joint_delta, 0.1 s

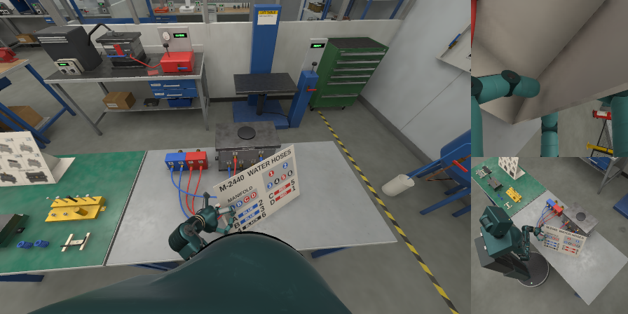R joints -64 -11 123 -44 -94 150, 323 79 119, 45 -73 -51, -56 -68 48, 16, tips 0 -20 137, 12 7 136, -13 7 136. Torso joints 761. Base. Camera 104 17 800, 61 14 -78, 22 -98 0

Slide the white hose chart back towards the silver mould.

R500500500500500500530t500486502i515509501m485509501 B500500500
